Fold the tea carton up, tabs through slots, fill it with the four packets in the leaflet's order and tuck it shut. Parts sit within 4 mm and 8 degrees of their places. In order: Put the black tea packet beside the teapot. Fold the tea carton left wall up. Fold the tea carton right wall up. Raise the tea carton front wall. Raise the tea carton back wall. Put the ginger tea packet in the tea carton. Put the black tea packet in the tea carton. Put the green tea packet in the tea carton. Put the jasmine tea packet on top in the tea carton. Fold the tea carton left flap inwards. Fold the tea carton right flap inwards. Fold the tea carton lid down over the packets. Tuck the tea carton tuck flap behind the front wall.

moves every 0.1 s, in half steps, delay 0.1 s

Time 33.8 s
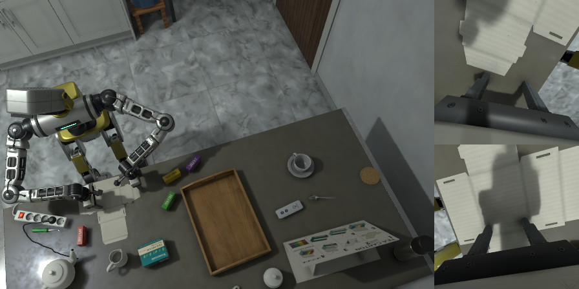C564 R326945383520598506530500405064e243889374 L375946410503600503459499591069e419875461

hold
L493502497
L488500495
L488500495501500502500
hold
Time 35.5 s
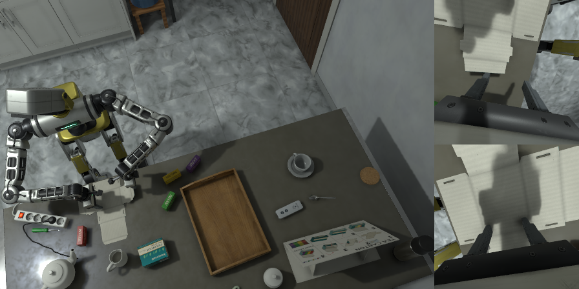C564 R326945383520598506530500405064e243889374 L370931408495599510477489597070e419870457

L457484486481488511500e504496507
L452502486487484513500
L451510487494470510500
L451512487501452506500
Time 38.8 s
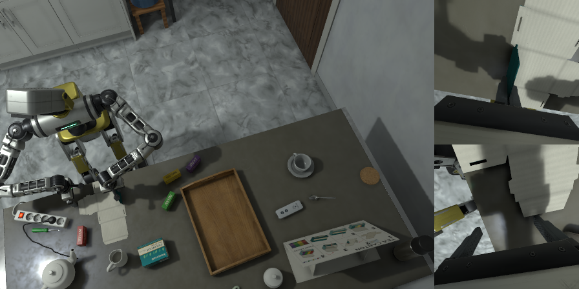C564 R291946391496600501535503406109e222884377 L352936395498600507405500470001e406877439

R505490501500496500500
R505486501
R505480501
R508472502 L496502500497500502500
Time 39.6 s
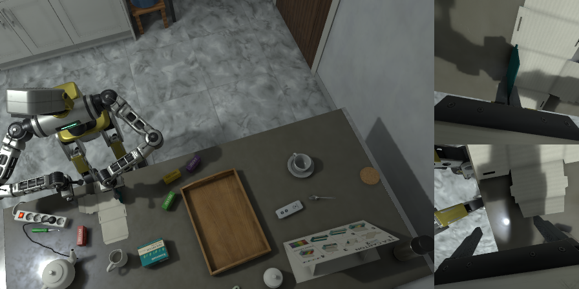C564 R295934392498600502536502407109e225879375 L351937396500600502405501470001e407877440

R541464515506512487500 L498504501494500501500
R543482514505510485500
R542498512505504485500
R540508513503500493500
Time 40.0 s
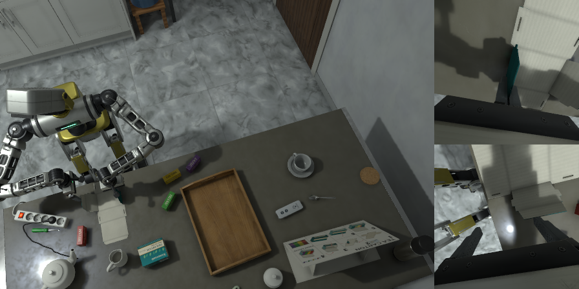C564 R304930395509599506530503405109e229880374 L351937396500600500405500470001e407877441

R537512511499498503500
R528512509496492509500
R522518506494488510500
R519532505484496505500 L499500498503500501500
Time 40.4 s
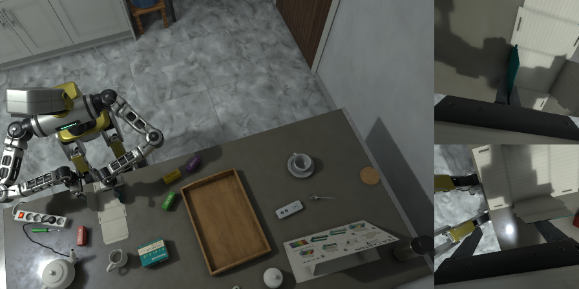C564 R310932397505600502534500406109e240881372 L351937396500600500405500470001e407877441

R517534501471508498500 L501496497505500501500
R514536501468514493500 L501494497508500502500
R515540498470514492500 L500494496512500505500
R513526490481508495500
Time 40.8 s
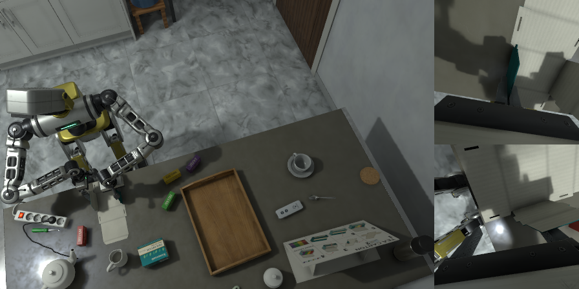C564 R314940397507598479525478406109e247886373 L351936395498600506405500469001e406877440

R510506485495502499500
R505492485503500501500
R501484490505500501500 L499502503497500499500
R503482489509500504500 L499504505493502497500
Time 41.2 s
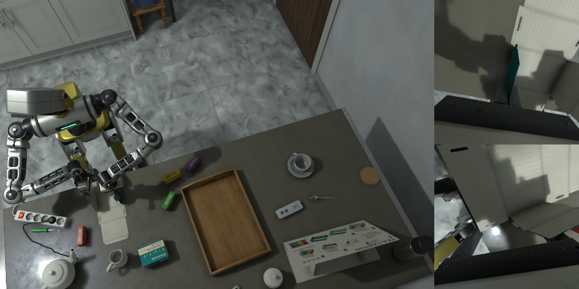C564 R315940395507597478525477406110e248885373 L351936395498600507405500469001e406877439

R504484486515500505500 L499506505492502498500
R507484480519502505500 L499506505493502500500
R508484474519502505500 L499504505495504499500
R508484474519500505500
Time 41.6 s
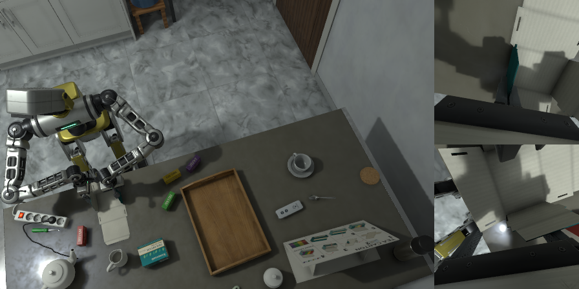C564 R316936391502600492525492403110e247883372 L351937396500600499405500469001e407878441

R507486480516500504466
R501486497508506502500 L498502501
R496484516503510501461e501490497
R497490511500508500500 L500500500
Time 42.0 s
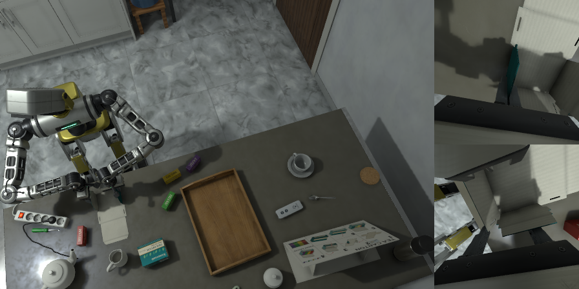C564 R317933390500600500521500402050e247881372 L351937396500600500405500470001e407878441

R501496495
R504500486
R503500489
R505500492500496500500
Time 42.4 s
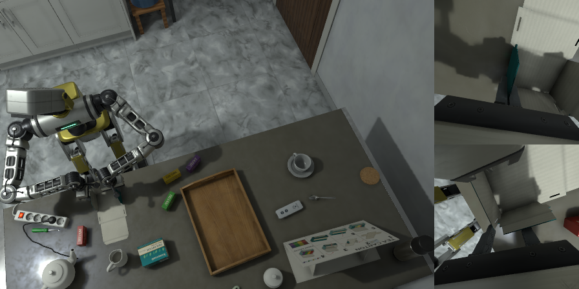C564 R317933389500600500520500402051e247880371 L351937396500600500405500469001e407878441

R505500492498490501500
R504500495497488499500
R504500495499488498500
R504500495500490500500
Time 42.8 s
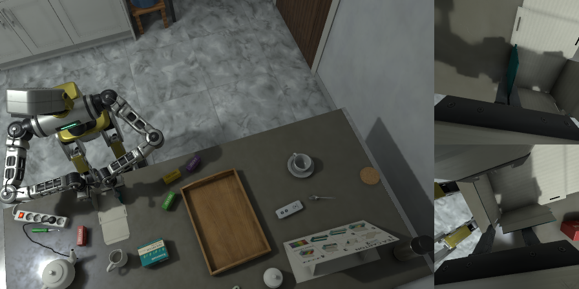C564 R318933389500600500528500404051e247880371 L351937396500600500405500468001e407878441

R504500495500490500500
R505500492
R504500491
R505500488499502498500
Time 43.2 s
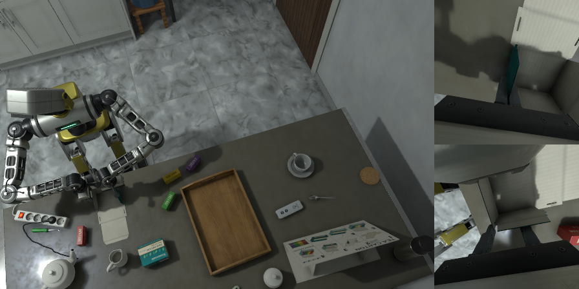C564 R318933387500600501532501405051e248880371 L351937396500600500405500469001e407878441

R504500486499504498500
R502500492500504500500
hold
hold
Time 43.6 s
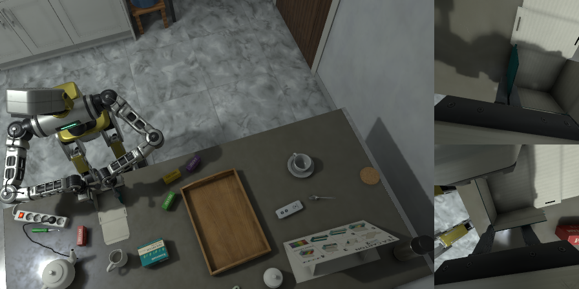C564 R319933386500600501531501405051e248880371 L351937396500600500405500468001e407878441

R491498505497504499500
R481498511498508501540
R478504494504504502540
R483510471510498501540
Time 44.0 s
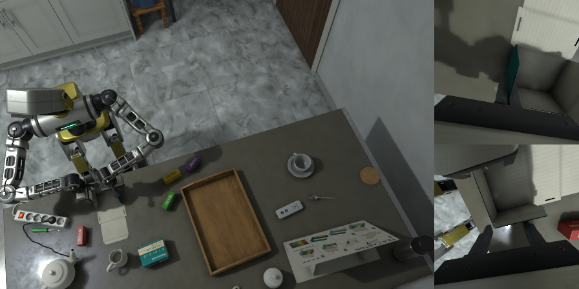C564 R316933386499600501528501404090e245880371 L351937396500600500405500470001e407878441

R499518443516492504519 L500500500497500499500
R515524424523488507500 L501498502493500497500
R524524416526486505500 L501498502491500496500
R525524420525486504500 L499498503491500496500e504494502
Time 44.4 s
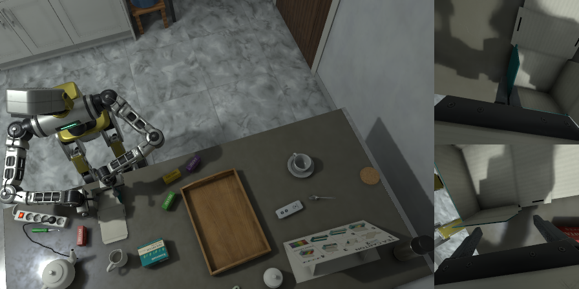C564 R318937371495598517535518408109e249881372 L351937396502600496405500470001e408877442

R527522447518490503500 L498498504492500498500
R531518477510494501500 L499498503492500498500
R516510504503498501500
R501500521 L500500500498500501500
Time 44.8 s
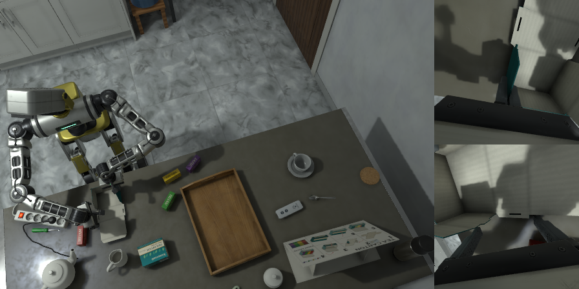C564 R323941364492596527539528412109e259882373 L351937397503599490405500470001e409877442

R494486517
R495476512 L500500500503500501500
R495472512495500499500 L501502497505500501500
R496476516489500497500e480482493 L501502495507500503500
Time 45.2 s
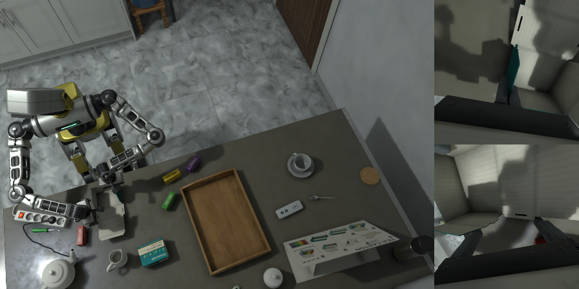C564 R322937367492597524539525411110e256881372 L351937397502600492405500470001e409877442

R495480519488500495500 L501502495508498502500
R493486523488500495500 L500502496508498502500
R492490526486500496500 L501502497508498502500
R493492527486498496500
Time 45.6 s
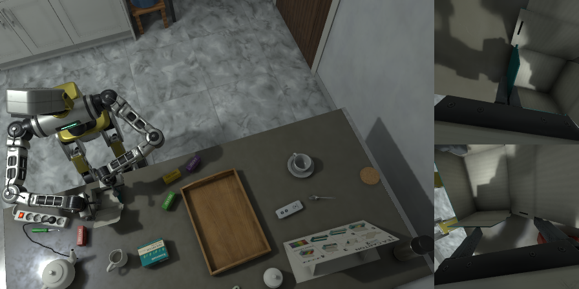C564 R320933371496599515539516409110e252879371 L351937396501600498405500470001e408877441

R491494528486498496500 L502500499503500501500
R490498527488500495500
R493498523488500495500 L499500498
R495500519488500495500
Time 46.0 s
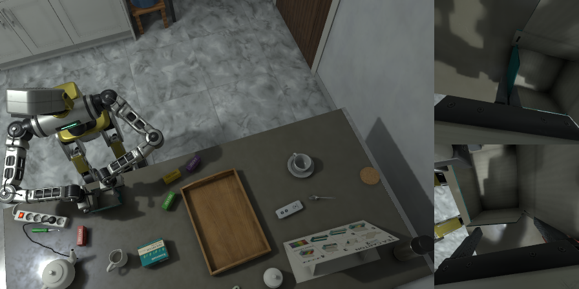C564 R319932377499600504540505408110e248878371 L351937396500600501404500470001e407877441

R496500516
R495500515
R495500512
R495500512
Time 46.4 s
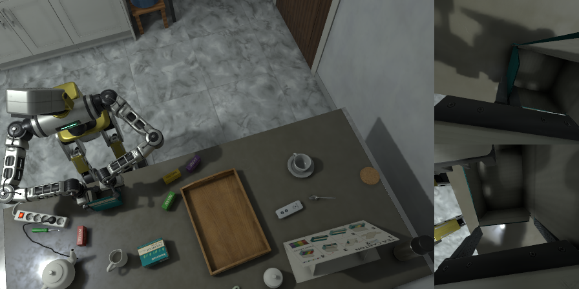C564 R318932381501600500540500408110e246878371 L351937396500600500404500471001e407877441

R496500514
R495500512
R498500508
hold
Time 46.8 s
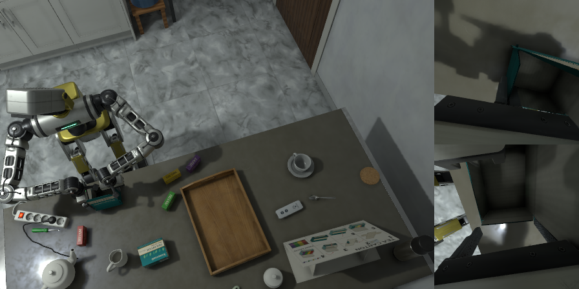C564 R317932383500600500539500408110e245879371 L351937396500600500404500472001e407877441

hold
R500500493
R495500484
R475494478
R454480478
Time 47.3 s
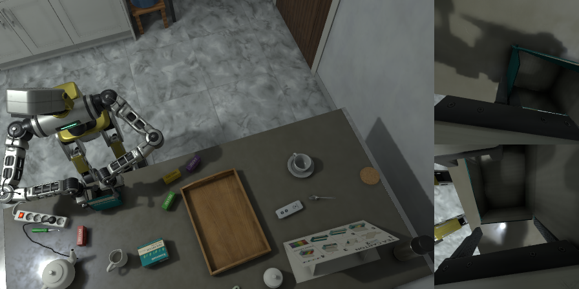C564 R316932381500600500540500408109e242878371 L351937396500600500404500471001e407877441

R445450482
R448422482498502501500 L500500500500498500523
R463410478498508501500e467448499
R481416472500520500460 L501496502
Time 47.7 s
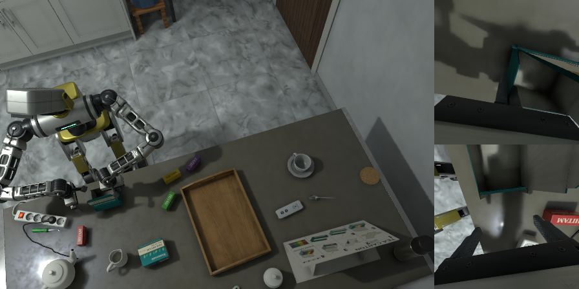C564 R304919376500600499539499408109e232870371 L351937396500600500405500469024e407877441

R497446460500542500500 L501474502
R506480452498560501500 L503446501
R513500448497568499500 L509418504e511456503
R515510447496570498500 L522404510500504500540e521450516
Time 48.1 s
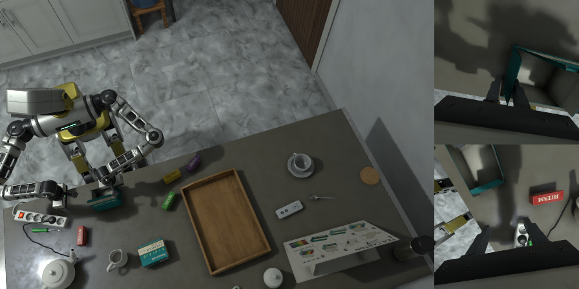C564 R304910369500600499511499401069e232866371 L351931396500600500405500469024e408875441

R513514448496570498500 L553420522498514501540e534460542
R513514448496568498500 L582450533498524501540e552470576
R515514447496568498500 L601478540498528501516
R516514449496568498500 L606496542498528501500
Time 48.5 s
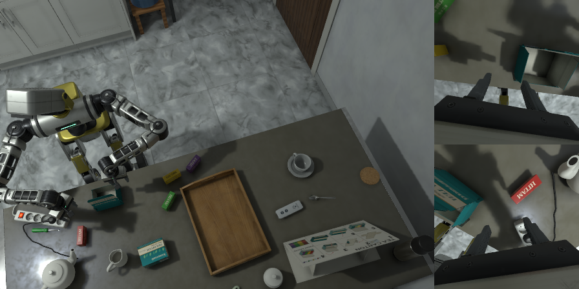C564 R307912355501600496453497412069e237868370 L365914402499600498402499482065e418865456

R513514448495568496500 L607506543498528501500
R514516450497568495500 L607506543498528501500
R513520451497568495500 L607504543500528500500
R513526455497566495500 L606504542498528501500
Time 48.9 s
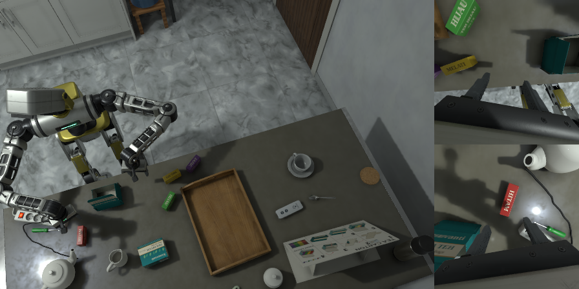C564 R310916344501600494415497448069e242870370 L389915411498600497400498503070e425865479

R509534469497558495500e510508501 L606506542497530499500
R503538482497544495500e507514500 L607506543497530499500
R500522493498524497500e503512501 L607504543497528499500
R501508497 L606504542497528499500
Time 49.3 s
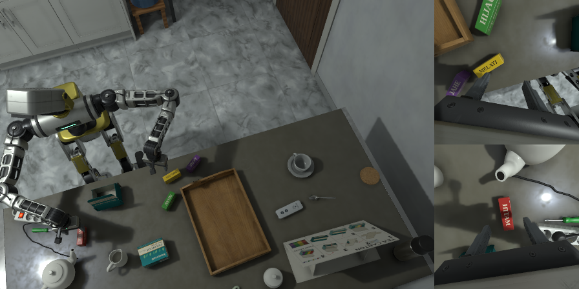C564 R312923338501600492401500485069e244873370 L413916421496600495403498525070e424864497

R500500500 L607504543497530499500
R500500500500500500500 L607504543497530499500
L603508541496528498500
R500500500 L594514537496526498500
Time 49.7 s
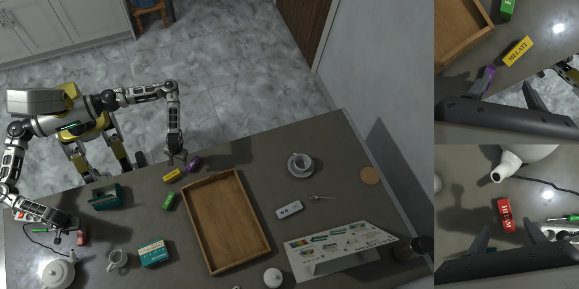C564 R312923338502600491401500486069e244873370 L436917430495600494411498545070e423863505

L564528525497520499500
L531538509499514498500
L510528501
hold
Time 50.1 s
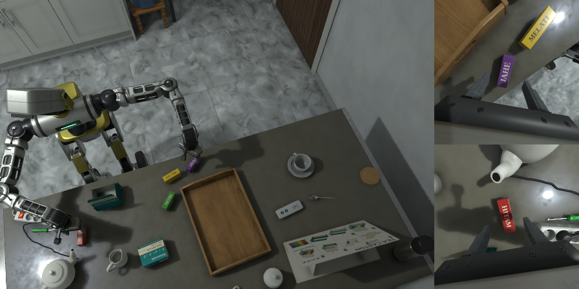C564 R312923338502600491401500486069e244873370 L448923435495600493418500557070e423863505

hold
hold
R499516498500500500480 L499514498500500500480
R500532496 L499532498
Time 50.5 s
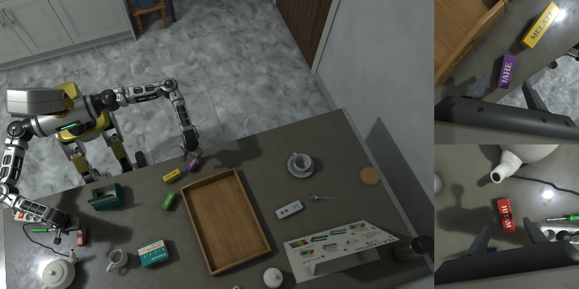C564 R312924338502600491401500486069e244873370 L448924435495600493418500557070e423864505

R501544495 L499544498500498500500
R501544495500502500500 L498546497
R501538497 L498538497
R501526497 L499526498
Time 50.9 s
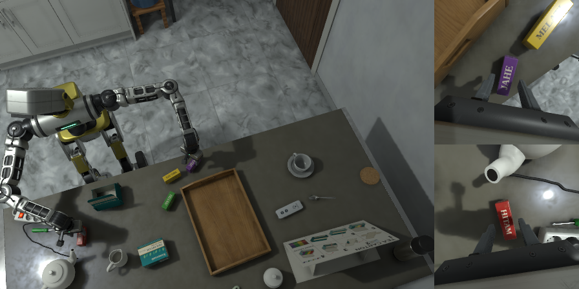C564 R312933337501600492401500487049e245877371 L448933434495600493417500556050e423865503

R500512500
L500502500
R500500500
R499500498500500500473 L500500500500500500473
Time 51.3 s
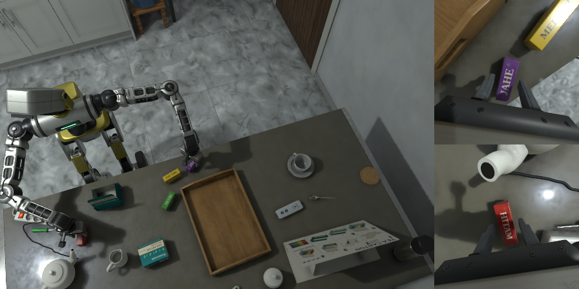C564 R312935337501600492401500487049e246878371 L448935434495600493417500556050e423865503

hold
hold
hold
hold
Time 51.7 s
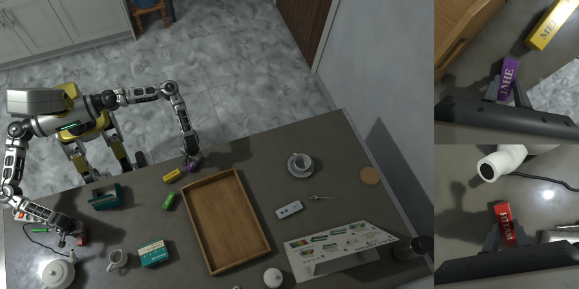C564 R312935337501600492401500487028e246878371 L448935434495600493417500556028e423866503

R500500500500500500494 L500500500500500500494
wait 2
L500470500
L498438501498498501500
L497408499499488505500
L487394494500480507500
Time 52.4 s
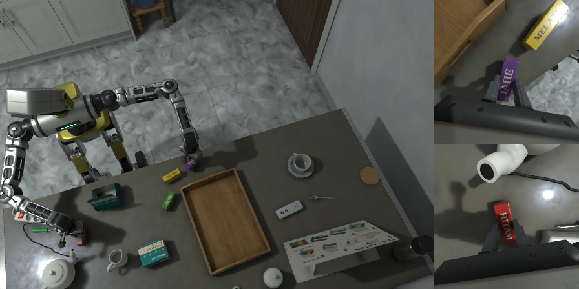C564 R312935337501600492401500487028e246878371 L448926434495600492416500555028e423864505

L451416480499476510500
L411452464500474512500
L392480455500472512500
L385492452498472513500e507498480
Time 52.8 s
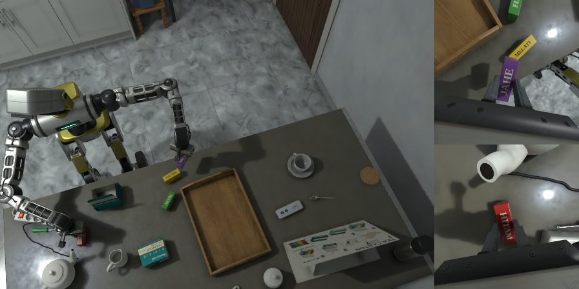C564 R312936337501600492401500487028e246878371 L431910427489599490407493535028e423863504

L384496453499474514500e507498473
L384496453501474513500e508500463
R500500500 L384496453501474513500e509502453
L384496453501474513500
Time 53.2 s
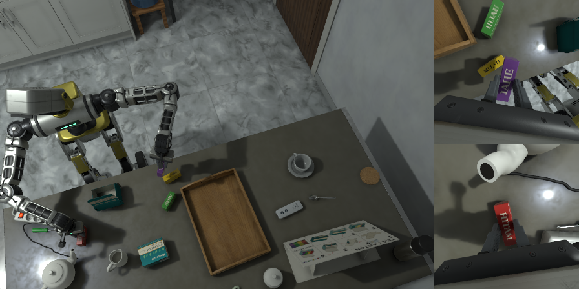C564 R312936337501600492401500487028e246878371 L409910418483598487403485518028e424863498

L384494453502472515500
L384494453502472515500
L384496453501474513500
L384496453501474513500e492500419
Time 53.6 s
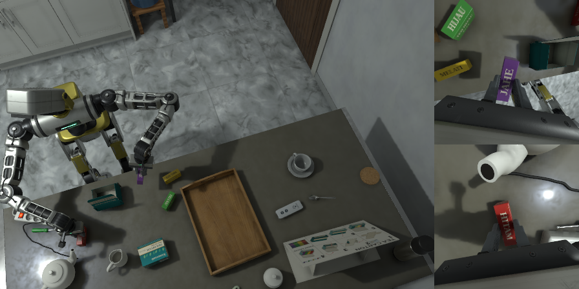C564 R312935337501600492401500487028e246878371 L383908408476596484403475498028e425864484

L384494453504474514500e486498410
Re499498498 L385494452504474514500
L386494453504476514500
L392492455503480512500
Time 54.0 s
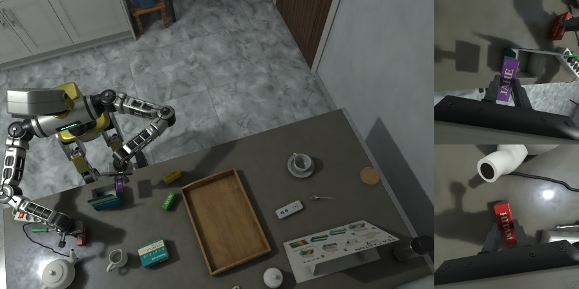C564 R312935336501600491401500487028e245878371 L357907397470594482408466479028e422864465

L413498463
L440498473
L470498488
L491498496
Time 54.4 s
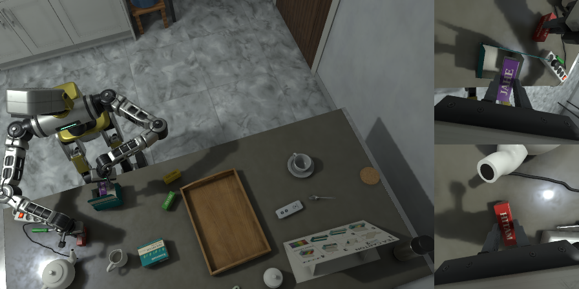C564 R312935337501600492401500487028e246877371 L340907390467593481411463472028e413864447

hold
hold
L498518492
L494536485
L485552483
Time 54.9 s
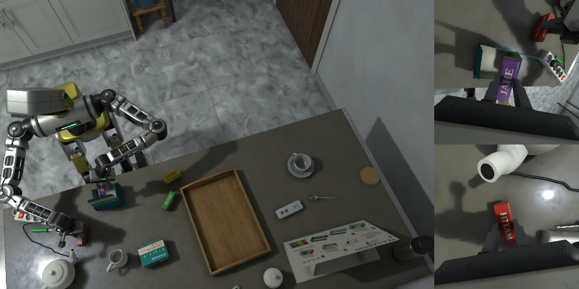C564 R312935337501600492401500487028e245877371 L339909389467592480411463472028e412866445

L481560483500502500500
L477564488
L477566493
L476562495
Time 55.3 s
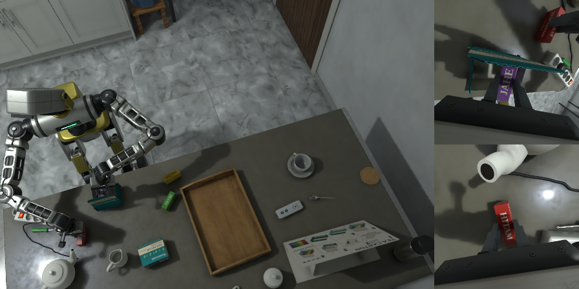C564 R312935337501600492401500487028e245877371 L335922386467592481411463473028e409873441

R500496500 L478556494
R500472504 L484540496
R498444513 L489526497
R490426538501498495500 L495512499
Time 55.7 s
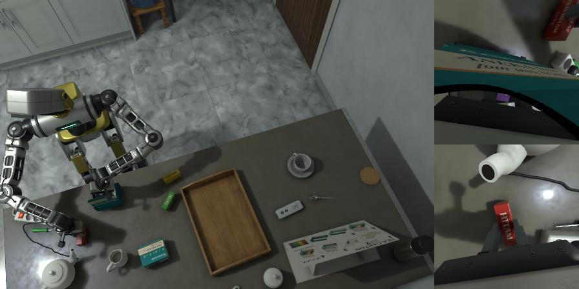C564 R312931337501600492401500487028e244875370 L331933385467592481411463473028e406878439

R484420567505494488500 L500504500500500500510
R479426587504492484500 L500500500500500500509
R477436598504492484500 L503496501
R475442603507492484500e438484513 L511474503
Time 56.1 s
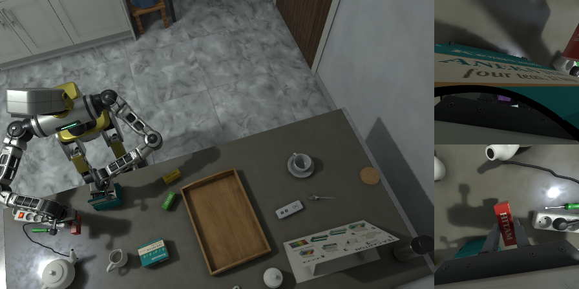C564 R309916350510599493402508483028e234872371 L330934385467592481411463473037e406879439

R476442605507492484500 L523446507
R483442608506494483500 L545426513499502498500e529454525
R497450604506494483500 L567420519500508496533
R541474585506492483500 L587434525498516489500
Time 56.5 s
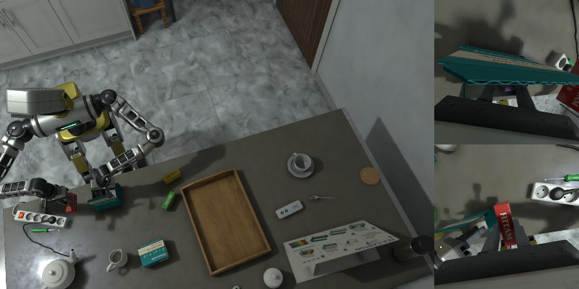C564 R304903373523597497405521478028e222869374 L336924386467592481411463474037e410873443

R585500561506492483500 L603456532498524485500
R610520537504492484500 L614474535497528483500
R610530516501494486500 L616486536497528483500
R588528508 L619494527499528482500
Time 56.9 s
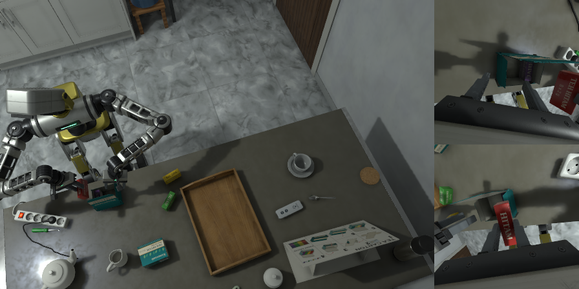C564 R319902387535594502410534474028e233871371 L358913393474595483405472489070e419866457

R563520504 L621498516500528484500e519488559
R533510501501500497500 L619504497500530484500e510488533
R512504500e506498499 L618510479500530484500
L616514464501528483500
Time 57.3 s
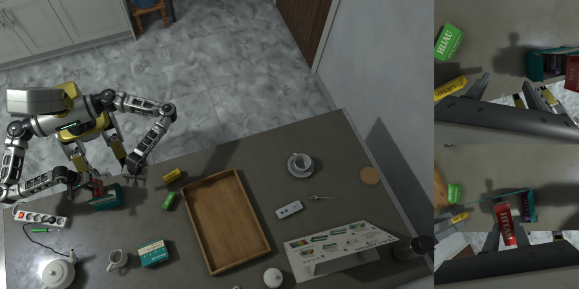C564 R334907388538592503411537473028e245875370 L387913396483598487402485514070e423863470

L613516456501528483500
L610522454501530483500
L601526454501528486500
L567538467500520488500
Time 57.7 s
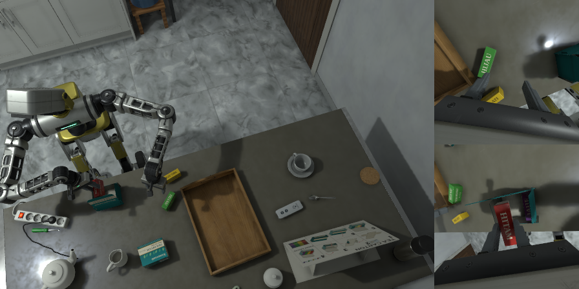C564 R334907388538592503411538473028e245874370 L412916387492599491406495535070e421864462

L531546482501514490500
L511530491
L502510496
hold
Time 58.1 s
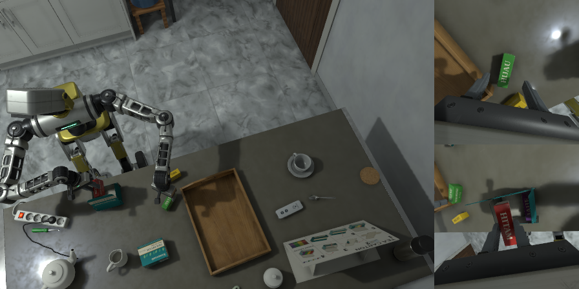C564 R334907388538592503411538473028e245874370 L419923383496600492410500543070e420866459

hold
R507516496 L499516498500500500480
R517534493 L500532496500498500500
R523552496 L500544496
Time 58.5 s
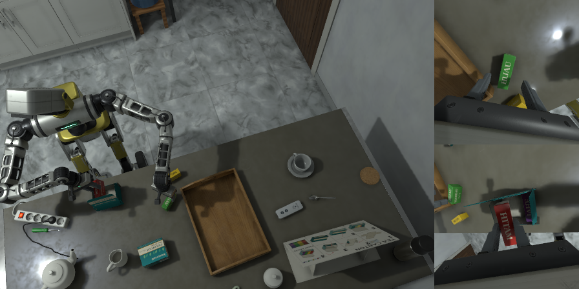C564 R336910387538592503411538473028e246876370 L419927383496600492409500542050e419868459

R526562501 L500546496500498500500
R526566505 L498538497
R526564508 L499526498
R524560509 L499512498
